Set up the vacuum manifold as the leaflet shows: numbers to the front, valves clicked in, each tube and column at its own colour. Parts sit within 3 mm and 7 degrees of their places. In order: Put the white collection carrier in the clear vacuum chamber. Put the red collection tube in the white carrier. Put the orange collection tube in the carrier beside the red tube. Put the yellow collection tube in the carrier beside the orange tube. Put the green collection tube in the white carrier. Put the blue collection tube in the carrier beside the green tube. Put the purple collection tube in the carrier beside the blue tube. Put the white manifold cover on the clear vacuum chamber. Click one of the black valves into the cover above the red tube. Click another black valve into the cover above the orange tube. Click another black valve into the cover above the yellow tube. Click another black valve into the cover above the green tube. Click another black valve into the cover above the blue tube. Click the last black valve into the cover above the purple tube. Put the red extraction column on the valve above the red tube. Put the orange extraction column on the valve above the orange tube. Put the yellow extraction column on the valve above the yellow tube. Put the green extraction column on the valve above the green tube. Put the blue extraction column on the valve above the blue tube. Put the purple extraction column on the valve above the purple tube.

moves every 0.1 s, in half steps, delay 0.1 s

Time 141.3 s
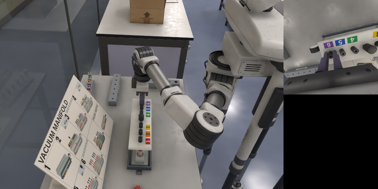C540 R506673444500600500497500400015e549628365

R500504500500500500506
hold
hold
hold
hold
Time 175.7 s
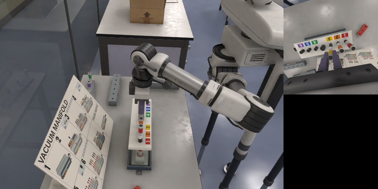C540 R505653409500600499497499400013e585620373

R500524500
R500516500
hold
hold
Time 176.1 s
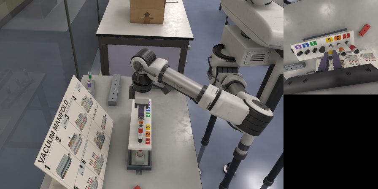C540 R505658409499600499497499400013e585622373

R500498500
hold
R500502500
R500506500
R500506500500500500510
R500504500
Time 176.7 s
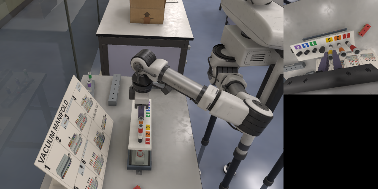C540 R505658409499600499497499400013e585622373

hold
hold
hold
hold
R500484500
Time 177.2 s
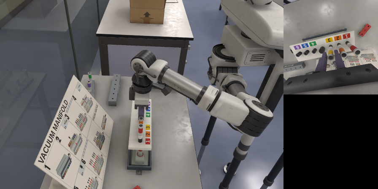C540 R505659409499600499497499400023e586623373

R500464500500500500505
R499432502
R499416511
R493432539e476454517
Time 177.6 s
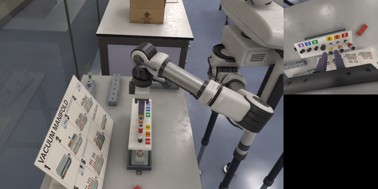C540 R505650409499600499497499400026e585620374

R487470572e462464516
R477512592501500498500e446478517
R468536596e435490516
R457546595e425496519
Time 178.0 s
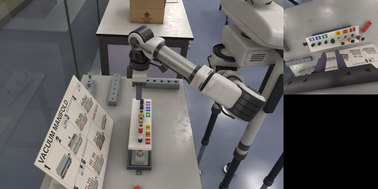C540 R502645423500600499497499400028e578612377

R453542595e419494526
R448540595
R445536593
R441536591
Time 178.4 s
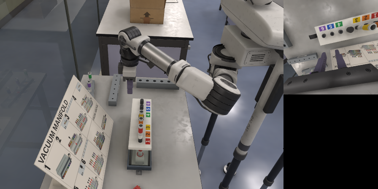C540 R493653440500600499497499400028e562611382

R441534591
R440532590
R438530589
R434530588
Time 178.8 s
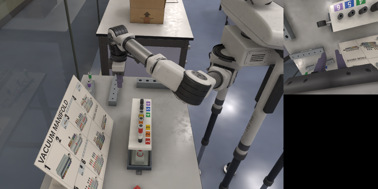C540 R480660460500600499497499400028e543611392

R433528589
R431526588
R431526588
R431526586
